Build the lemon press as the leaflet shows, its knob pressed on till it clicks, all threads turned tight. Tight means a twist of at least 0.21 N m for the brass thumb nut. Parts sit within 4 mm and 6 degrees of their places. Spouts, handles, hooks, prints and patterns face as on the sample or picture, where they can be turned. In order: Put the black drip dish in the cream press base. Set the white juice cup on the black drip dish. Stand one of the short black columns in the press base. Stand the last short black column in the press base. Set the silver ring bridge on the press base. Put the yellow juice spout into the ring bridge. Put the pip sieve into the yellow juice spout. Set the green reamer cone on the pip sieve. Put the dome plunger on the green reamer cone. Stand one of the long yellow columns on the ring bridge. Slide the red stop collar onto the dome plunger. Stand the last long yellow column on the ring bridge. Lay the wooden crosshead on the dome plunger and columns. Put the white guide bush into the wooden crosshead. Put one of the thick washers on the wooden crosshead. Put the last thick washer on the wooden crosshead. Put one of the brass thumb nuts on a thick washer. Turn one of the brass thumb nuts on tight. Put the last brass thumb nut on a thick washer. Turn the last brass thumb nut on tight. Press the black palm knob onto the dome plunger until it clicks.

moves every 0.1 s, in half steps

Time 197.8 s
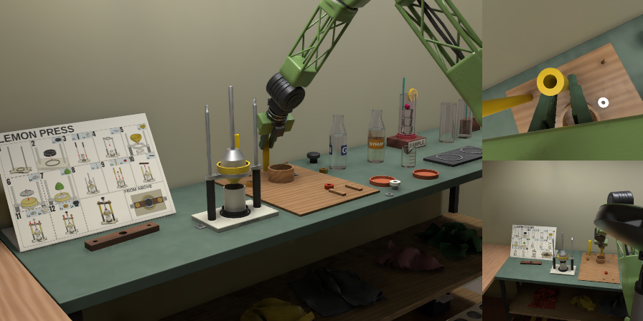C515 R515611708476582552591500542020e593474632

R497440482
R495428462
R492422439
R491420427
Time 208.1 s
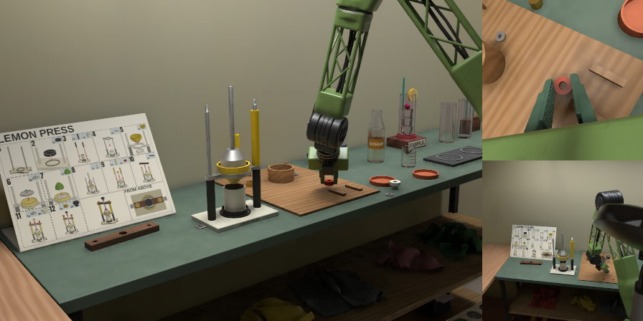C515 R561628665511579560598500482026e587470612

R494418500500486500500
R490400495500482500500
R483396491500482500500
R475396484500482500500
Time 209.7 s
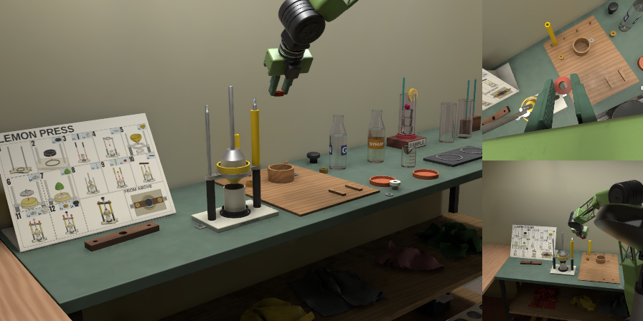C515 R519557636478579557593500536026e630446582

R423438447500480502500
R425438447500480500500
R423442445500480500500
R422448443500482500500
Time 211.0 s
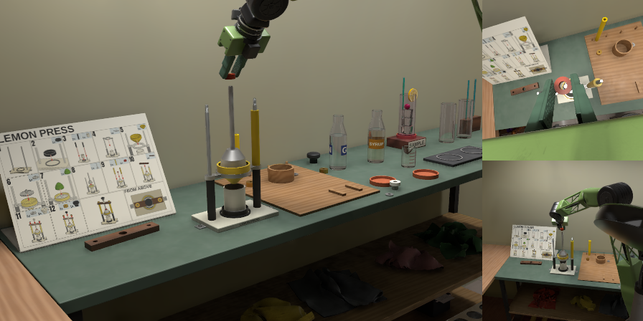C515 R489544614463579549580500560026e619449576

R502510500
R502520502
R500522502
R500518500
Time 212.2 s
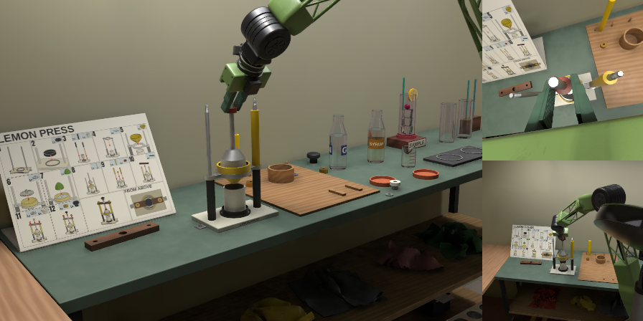C515 R489567614463579549580500560026e609454577

R500590498
R502584498
R500564500
R500542500
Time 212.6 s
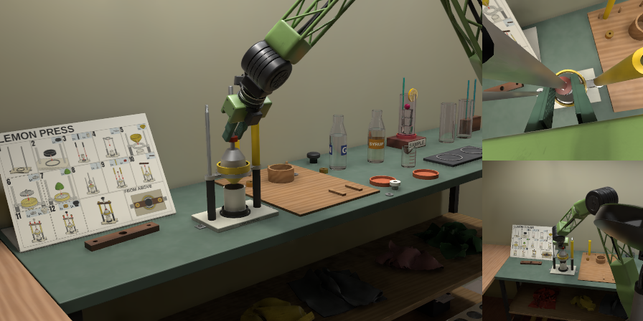C515 R489584614463579549580500560026e599458577

R502526500
R502516500
hold
hold
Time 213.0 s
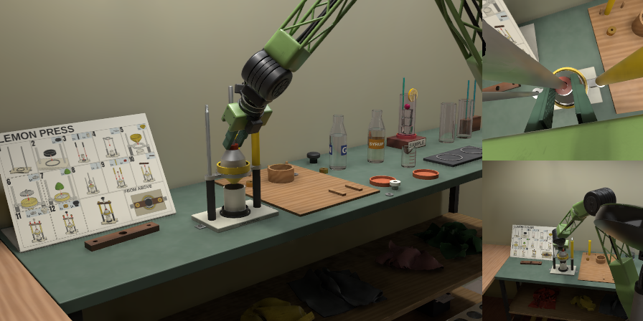C515 R489588614463579549580500560026e597459578

hold
R498500500500500500510
R500500500500500500508
hold
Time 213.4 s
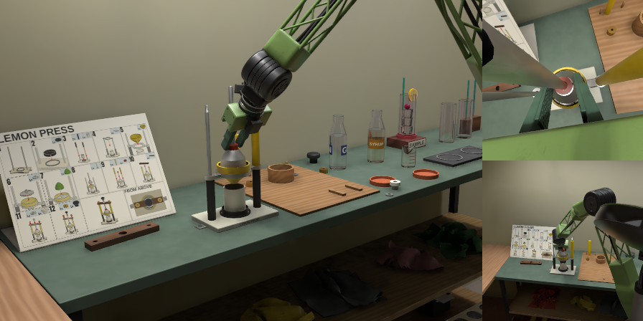C515 R489588614463579549580500560034e597459578

R500500500
hold
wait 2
R505488492
R513472483
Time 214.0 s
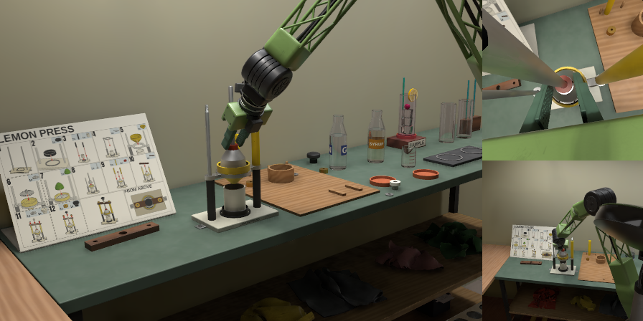C515 R490587613463579549580500560034e597459577

R524448468
R533430456
R539414448
R541408449
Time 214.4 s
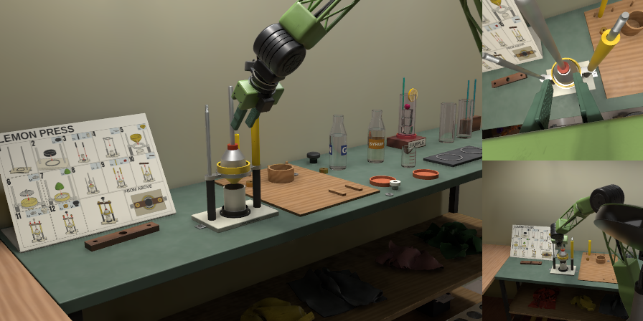C515 R497571603463579549580500560034e610453573

R541406461
R540404477498500498505
R531412510
R519426541
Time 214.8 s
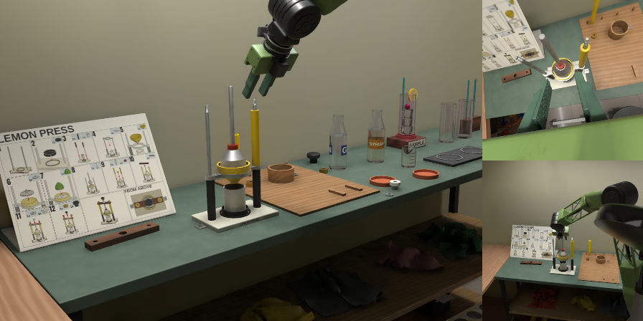C515 R504552601463580548580500560039e628446572

R505450576
R496468598
R487484611
R483494613500500500500
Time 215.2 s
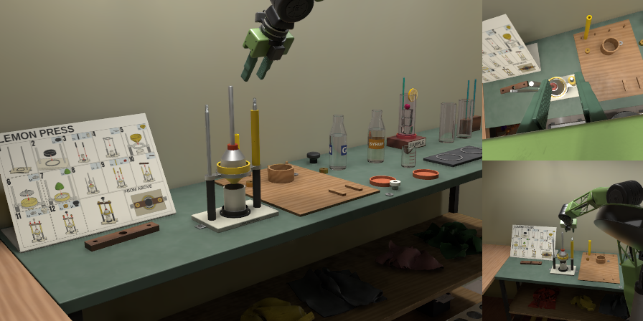C515 R503546622464580548580500560039e630446578

R481498613498500500500
R483500613
R481500613
R481502611
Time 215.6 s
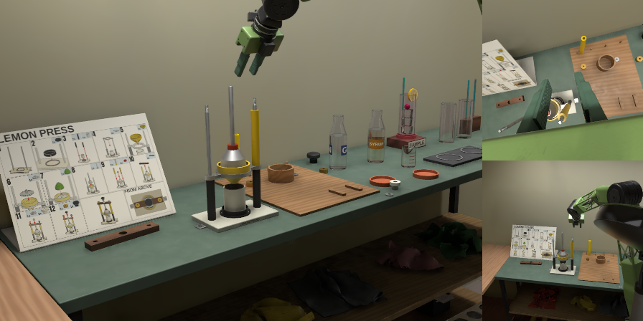C515 R499546643464581547580500560039e624448587

R481500611500500500500
R481502613
R481510613
R481522609500500498500
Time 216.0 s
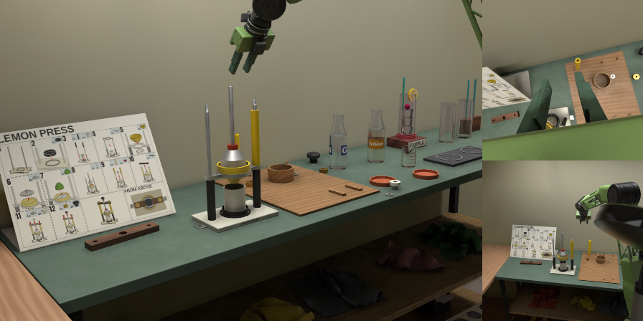C515 R494547670464581546580500560039e617452597

R483538601
R484556593
R487576579
R490590563
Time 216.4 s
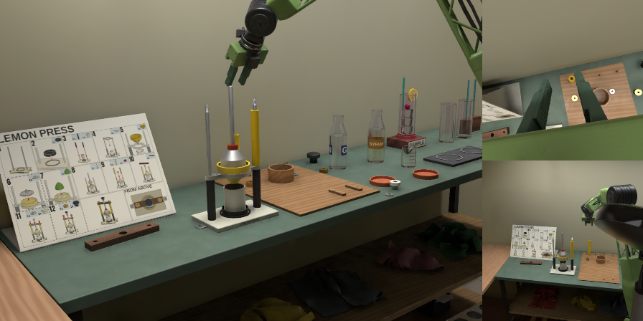C515 R491561689465582546580500560039e607459609

R493602542500500500500
R496608524
R497608510
R500600502
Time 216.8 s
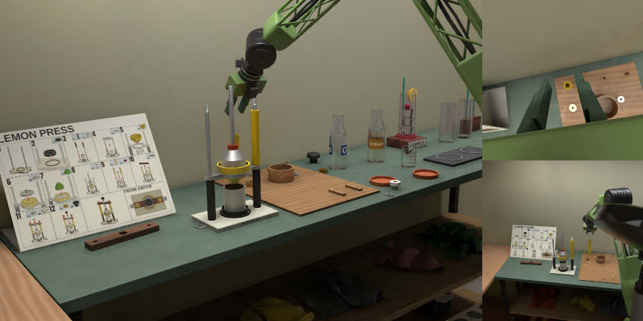C515 R490583694465582546580500560039e597466617

R502574500
R500548500498500500500
R500520498
hold
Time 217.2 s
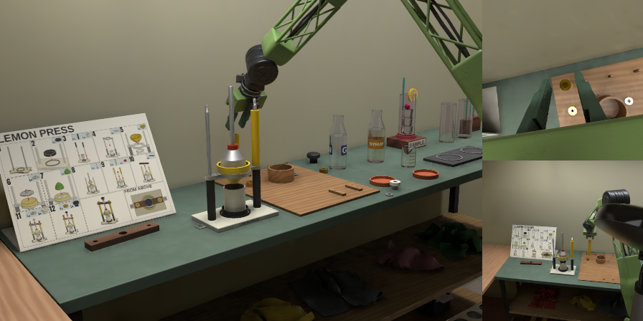C515 R490592694465582546580500560039e592469620

hold
R500500500
R500502500
R500510500
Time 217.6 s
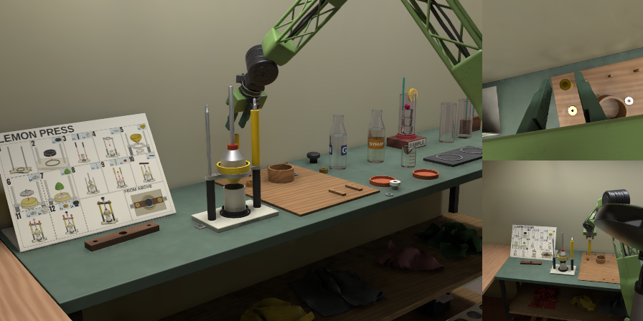C515 R490592694465582546580500560039e592469620

R500522500
R500540502
R500556500
R500568500
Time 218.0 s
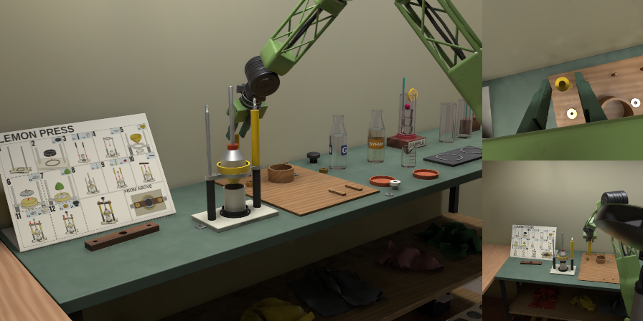C515 R490602694465582546580500560039e589472622

R500570500
R500562500
R500550500
R500532500
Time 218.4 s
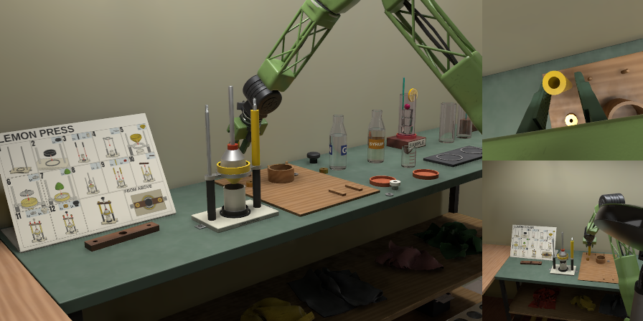C515 R490614694465582546580500560039e583478626

R502520500
R500510500
hold
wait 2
R500500500500500500473
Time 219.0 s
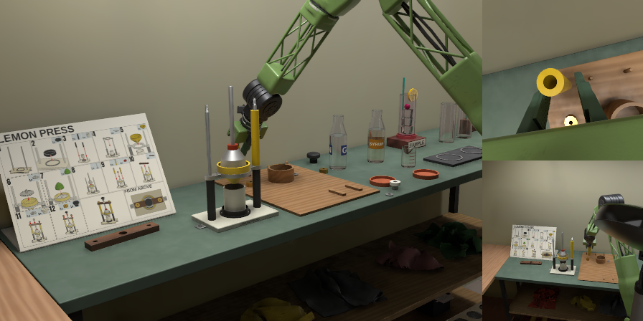C515 R490616694465582546580500560039e581479626

hold
hold
hold
hold
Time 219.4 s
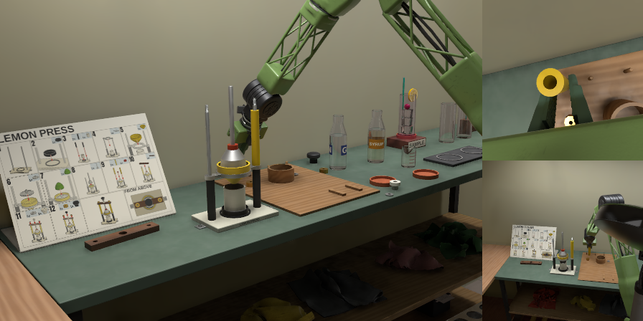C515 R490616694465582546580500560020e581479627

hold
hold
R500500500500500500490
R500492500
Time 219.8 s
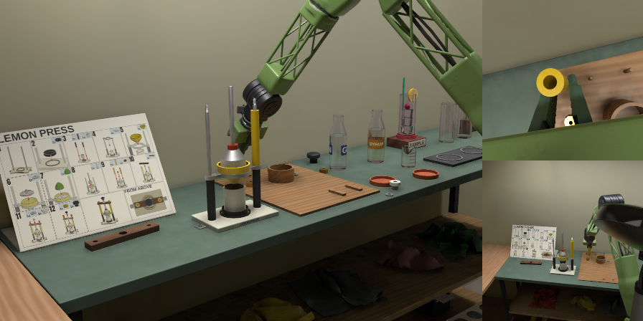C515 R490616694465582546580500560020e581479627

R500478500
R500460498
R500442498
R499424492500498500500
